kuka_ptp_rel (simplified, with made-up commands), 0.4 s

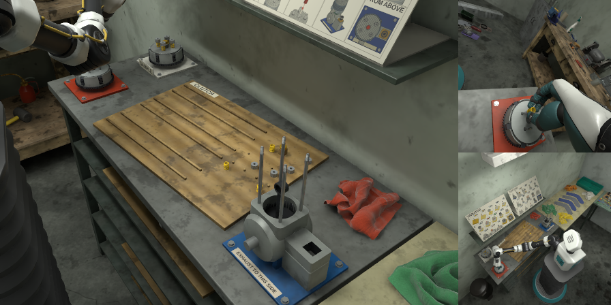R joints 40 29 65 59 -95 -69, 540 -372 119, 0 0 -100, 44 90 1, 4, tips 15 37 124, 24 56 125, 6 56 124, -10 43 56, -22 42 51. Torso joints 449. Base. Camera -834 -282 759, 73 -30 -61, -38 -93 0

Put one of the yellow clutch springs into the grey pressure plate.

PTP_REL {A1 -0.17, A2 -0.28, A3 -0.73, A4 -0.28, A5 0.61, A6 -0.65}
GRIP(0.0)
